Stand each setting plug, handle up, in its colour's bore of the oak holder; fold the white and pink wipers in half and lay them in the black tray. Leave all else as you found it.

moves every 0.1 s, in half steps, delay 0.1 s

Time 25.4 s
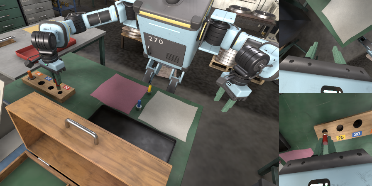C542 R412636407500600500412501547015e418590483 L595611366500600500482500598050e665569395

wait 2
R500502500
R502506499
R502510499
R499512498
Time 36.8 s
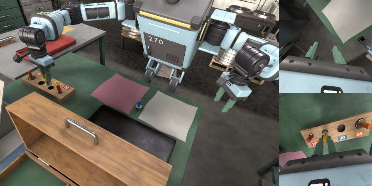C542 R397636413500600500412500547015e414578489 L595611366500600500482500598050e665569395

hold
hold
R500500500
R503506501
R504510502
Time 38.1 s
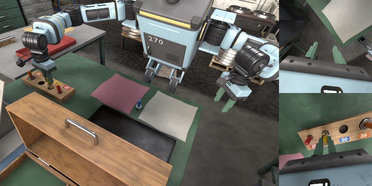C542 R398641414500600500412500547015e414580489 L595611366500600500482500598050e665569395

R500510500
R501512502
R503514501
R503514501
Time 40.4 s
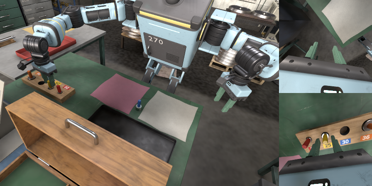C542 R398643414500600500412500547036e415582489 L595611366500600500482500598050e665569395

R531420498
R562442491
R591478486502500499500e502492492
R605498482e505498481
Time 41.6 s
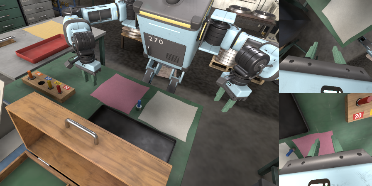C542 R456630404500600501412500548040e420579475 L595611366500600500482500598050e665569395

R605500482
R605500482500498500500
R605500482
R605500482
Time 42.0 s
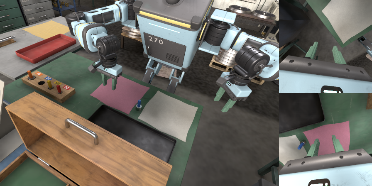C542 R480629400500600501412500547042e429580461 L595611366500600500482500598050e665569395

R605502482
R607500481e567498440
R604502480500500500500e570498445
R589510485e563504456
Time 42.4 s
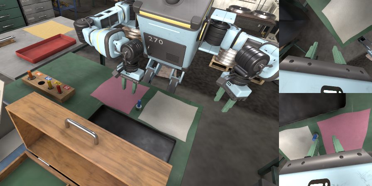C542 R503629396500600501412500547042e442581447 L595611366500600500482500598050e665569395

R568522490
R535524493
R510522497
R500514500
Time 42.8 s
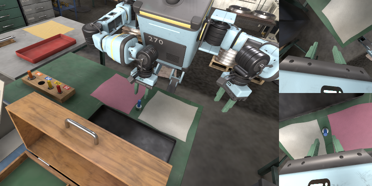C542 R516634394500600501412500547042e454583440 L595611366500600500482500598050e665569395

hold
hold
R499516503
R498532504498500501500
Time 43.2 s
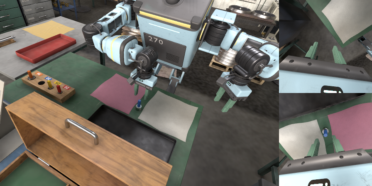C542 R516635394501600500412500547042e454584440 L595611366500600500482500598050e665569395

R498544504
R500548500
R500544500
R500532500
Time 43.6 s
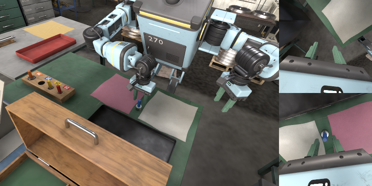C542 R515645395500600500412500547042e454589442 L595611366500600500482500598050e665569395

R500518500
hold
hold
hold
R500498500500500500460
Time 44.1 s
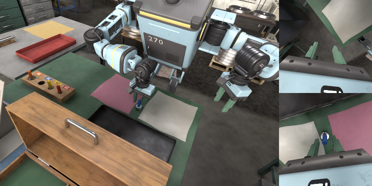C542 R516648395500600500412500547042e454592442 L595611366500600500482500598050e665569395

R500498500500500500460
R500500500500500500467
hold
hold
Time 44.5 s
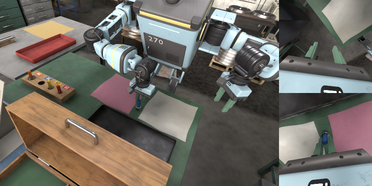C542 R516648395500600500412500547016e454592442 L595611366500600500482500598050e665569395

hold
R500488500
R500464500e497474495
R497432499
R494408501
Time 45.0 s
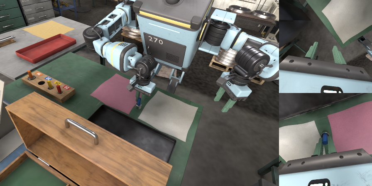C542 R515643395500600500412500547015e453589442 L595611366500600500482500598050e665569395

R474412506
R441432514
R415460517
R403484520e431488552
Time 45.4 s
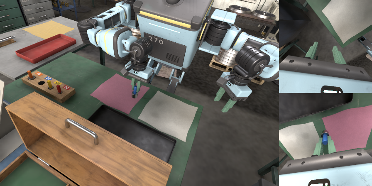C542 R506626397500600500412500547015e448581444 L595611366500600500482500598050e665569395

R398496520e430492559
R397498521e438494560
R398500520e443496561
R398498520
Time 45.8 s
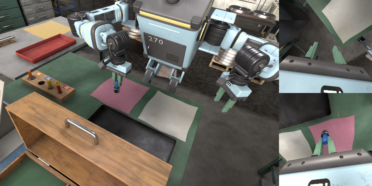C542 R483625401500600500412500547015e433579456 L595611366500600500482500598050e665569395

R398498520
R398500520
R397500521500502500500
R397498521e468490560
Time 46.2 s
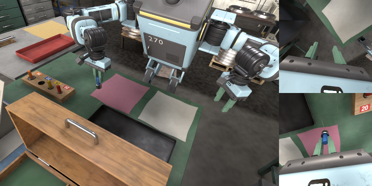C542 R460625406500600500412500547015e422579470 L595611366500600500482500598050e665569395

R398498520e474490555
R397498519e478490553
R398500520
R398498520
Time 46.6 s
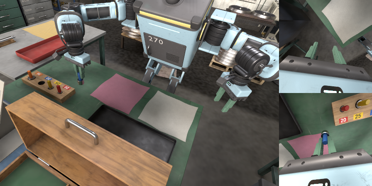C542 R437625410500600500412500548015e416577483 L595611366500600500482500598050e665569395

R398498520
R398498520
R397498519498500501500
R397498519
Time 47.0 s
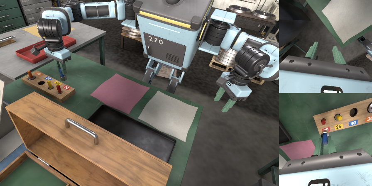C542 R414625415500600500412499547015e413576491 L595611366500600500482500598050e665569395

R398498520e496490509
R398498520500500500500e498488501
R406506518e501494497
R419524515
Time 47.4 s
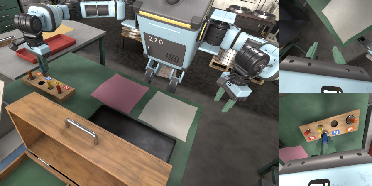C542 R391625420500600500412500548015e413575494 L595611366500600500482500598050e665569395

R443538510
R476546503498500501500
R497538499
R502522499
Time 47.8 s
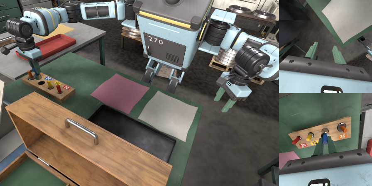C542 R381634422500600500412500547015e413577492 L595611366500600500482500598050e665569395

hold
R500502500
hold
hold
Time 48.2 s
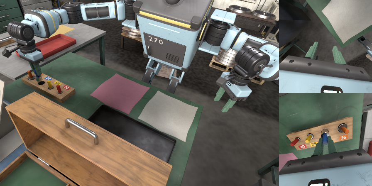C542 R381636422500600500412500547015e413578492 L595611366500600500482500598050e665569395

hold
R502500499
R503506501
R504510502
R502510503
R501508502
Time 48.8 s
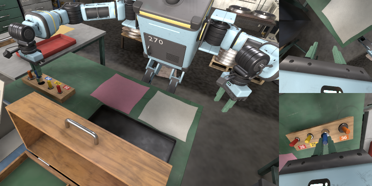C542 R382637422500600500412500547015e413579493 L595611366500600500482500598050e665569395

R501508502
R501510502
R501510502
R500510500
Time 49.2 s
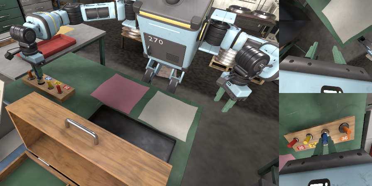C542 R382639422500600500412500547015e413580493 L595611366500600500482500598050e665569395

R500510500
R502510499
R500510500
R500512500
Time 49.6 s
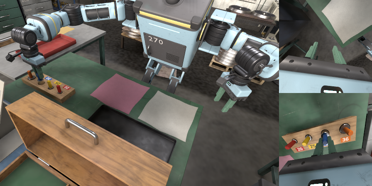C542 R382642422500600500412500547015e413581493 L595611366500600500482500598050e665569395

R500514500
R501516502
R501518502
R501520502
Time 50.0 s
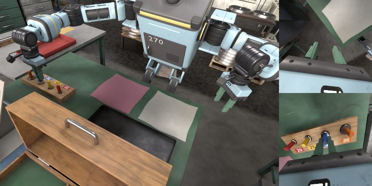C542 R382643422499600499412500547015e414582493 L595611366500600500482500598050e665569395

R501520502
R500520500
R500518500
hold
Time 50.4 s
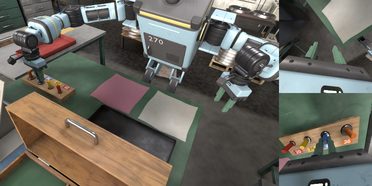C542 R382646422500600499412500547015e414583493 L595611366500600500482500598050e665569395

R500500500
hold
hold
hold
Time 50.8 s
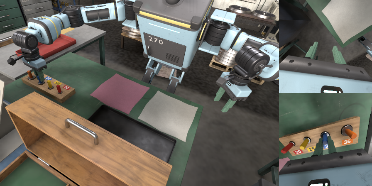C542 R382646422500600500412500547015e414583493 L595611366500600500482500598050e665569395

hold
hold
R501500502500500500521 L491510508500510500500
R501496502 L481520516500522500500
R501474502 L475526521500528500500
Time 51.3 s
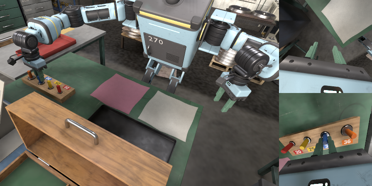C542 R382646422500600500412500547024e414583493 L594612367500600500485500599050e665569394

R502448499 L472528523500530500500
R512424497500496500500 L473528525500532500500
R528416497502492499500 L473530525500534500500
R561442494502482499500 L470530524500534500500
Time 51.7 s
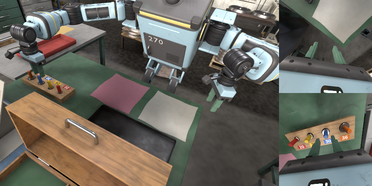C542 R383635422500600500411500546036e413579494 L589618372500600500508500600050e662571392

R593476489502472499503e496492514 L470530524500532500500
R606496487502468499500e499498510 L470536524500532500500
R607502488500468500500e500504500 L472546523500532500500
R609504487500468500500e502506492 L479556519500526500500
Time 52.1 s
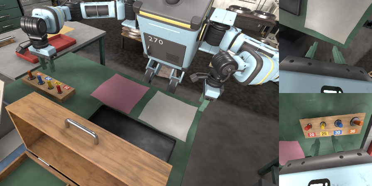C542 R401627420500600500404500529039e412577496 L582625377500600500533500594050e658574388

R609504487502468499500e504504486 L487562513500516500500
R609502487502468499500 L491560505498508501500
R608502486502470499503 L497558502
R608502486499470498500 L498554501500502500500
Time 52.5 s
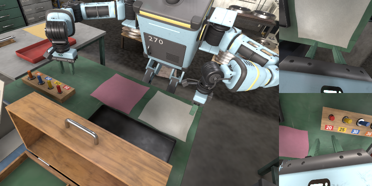C542 R425627417499600500400499505039e413578493 L579638380500600500546500589050e655578386

R606502487499468498500 L500552500
R606500487502468499500e516500451 L500548500
R608500486502468499500 L500540500e496506498
R608500486500468500500 L500526500e499502498
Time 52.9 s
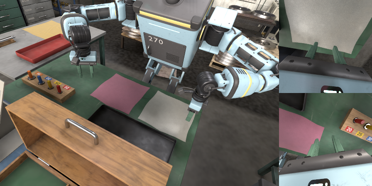C542 R449628414500600500402500481042e416579483 L578650380500600500547500588050e654583386

R606502487500468500503 L500512500
R604502488500470500500
R606502487500470500500
R606502487502468499500
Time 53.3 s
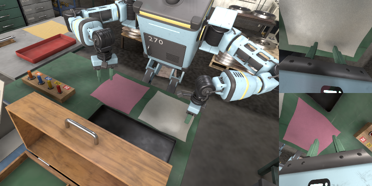C542 R473628411499600500409500458045e423581469 L578653380500600500547500588050e653583386

R605500485502468499500
R605500485500468500500
R606502487499468498503e565496436
R608502486499470498500
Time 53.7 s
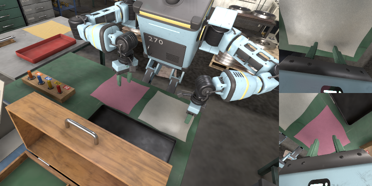C542 R497628408499600501422500437045e436582454 L578653380500600500547500588050e653583386

R608500486500470500500
R606504487500468500500
R600508488500470500500
R584524490499476498500
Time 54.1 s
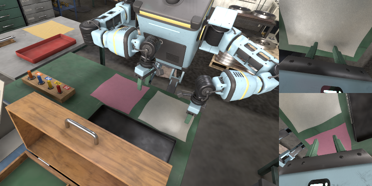C542 R521628405500600501440500420048e453581440 L578653380500600500547500588050e653583386

R564542490499480498500
R538556494500488500500e533522490
R517560497500496500500e515524498
R506558499e505528504
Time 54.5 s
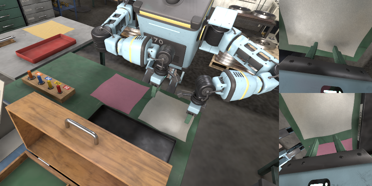C542 R535637403499600501452500412048e465585435 L578653380500600500547500588050e653583386

R500556500
R498554501
R499548498
R500532500
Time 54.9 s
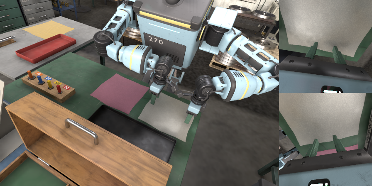C542 R536649403500600501453500412048e466592436 L578653380500600500547500588050e653583386

R500514500
hold
hold
R500500500
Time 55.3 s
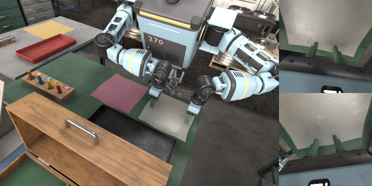C542 R536654403500600500453500412048e467594437 L578653380500600500547500588050e653583386

hold
R500502500 L499502498
R497506499500498500500 L496508498501498502500
R496512498499498498500 L493516495
R496518498 L495518496
R499518498 L496518498
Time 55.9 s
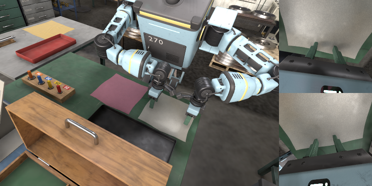C542 R536656403500600500453500412048e466595437 L577656379500600500546500589050e653584385

R500514500 L497514499
R500508500 L500510500
R500510500 L500508500
R500508500 L500506500
R500506500
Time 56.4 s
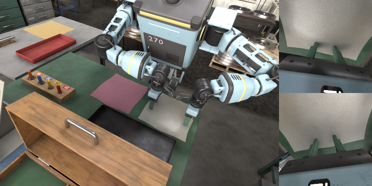C542 R535657402500600500453500412048e466596438 L577657379500600500547500588050e652585385

R500506500500500500495 L500504500501500502495
hold
R500506500500500500495 L500504500500500500495
R500504500500500500495 L499506498
R500506500500500500495 L499506498500500500495
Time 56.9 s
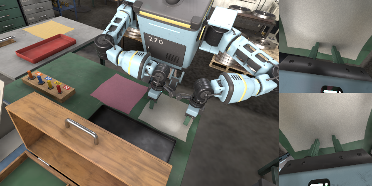C542 R536657402500600500453500412042e466596438 L577657380500600500547500588041e652585385

R500506500500500500495
L500504500500500500495
R499506498500500500495
L500504500501500502495
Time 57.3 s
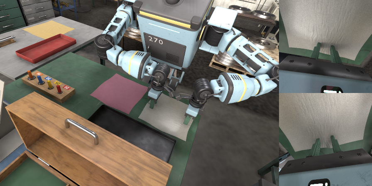C542 R536657403500600499453500412035e466596438 L577657379500600500547500588032e652585385

R500506500500500500495 L500506500
L500506500500500500495
R500504500500500500495
R499506498 L500504500500500500495
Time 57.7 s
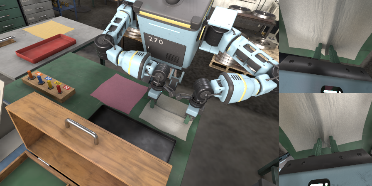C542 R536657402500600499453500412026e466596438 L577657380500600500547500588023e652585385

R499506498501500502495
L499506498501500502495
R498506501500500500495
L502506499500500500495
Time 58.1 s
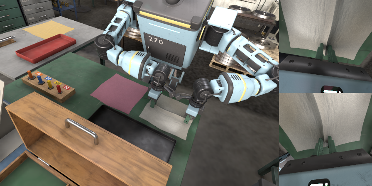C542 R536657402500600500453500411018e467596437 L577657380500600500547500588015e652585385

R500506500500500500496 L502504499
L502504499500500500497
R498506501500500500497 L502506499
L500506500500500500497
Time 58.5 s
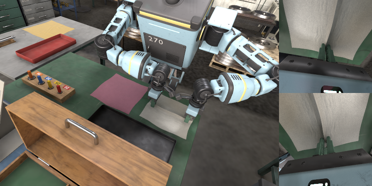C542 R536657402500600499454500411010e467596438 L577657379499600500547500588005e652585385

R499506498502500499497
hold
L502504499
hold
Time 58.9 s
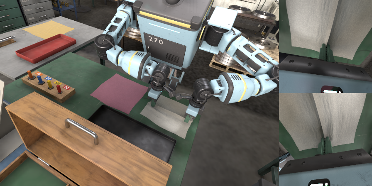C542 R536657402501600500454500411002e466596438 L577657379499600500547500588002e652585385

L500504500500498500504
R498506501500500500504
hold
hold
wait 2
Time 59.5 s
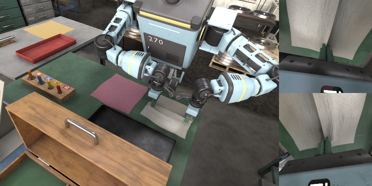C542 R536657402501600500454500411002e466596438 L577657379499600500546501589002e652585385

R500494500501502502515
R500486500501504502521
R499474498501504502500
R496466493501504502496
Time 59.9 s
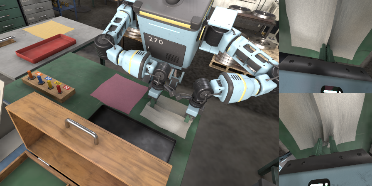C542 R536655403500600500452500412023e467595437 L577657379500600500546500589002e652585385

R485470470
R471480443500498500495
R462492427
R462502427499498498500
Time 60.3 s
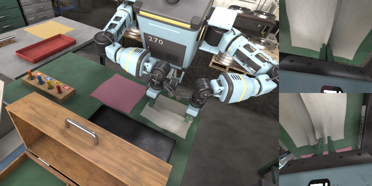C542 R531650394499600501452500412014e467592436 L577657379500600500546500589002e652585385

R475518450
R489530477
R496534493e504506500
R498530497e503506501
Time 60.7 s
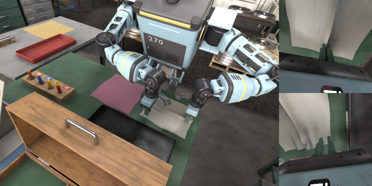C542 R526654385500600501453500412014e469592436 L577657379500600500546500589002e652585385

R499516498
hold
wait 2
R500502500
R500504500
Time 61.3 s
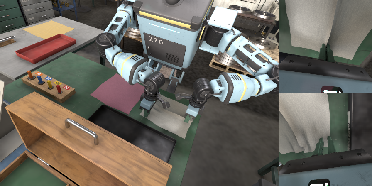C542 R526657385500600500453500412014e469593436 L577657379500600500546500589002e652585385

R500506500
R499506498
R497506490
R492504482
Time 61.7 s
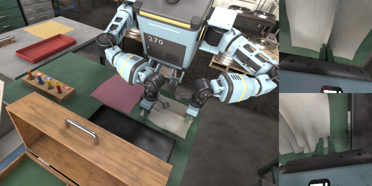C542 R526657385500600500453500412014e469593436 L577657379500600500546501589002e652585385

R489502477
R488502475
R489502477
R490502478
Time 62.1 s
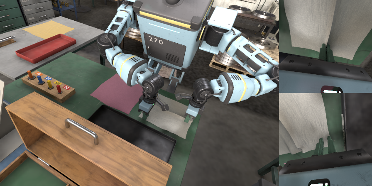C542 R524657381500600501453500412014e471593435 L577657379500600500546501589002e652585385

R494502485
hold
hold
hold
